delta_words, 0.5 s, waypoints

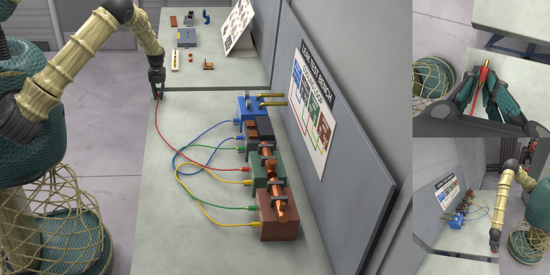R -229 1069 1735, -1 100 5, 100 1 -3, 17. Base. Camera 1938, 1 61 79, 100 -1 0

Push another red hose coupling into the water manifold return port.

R right 41 up 56 near 17 cw 11 close 17 B500500500
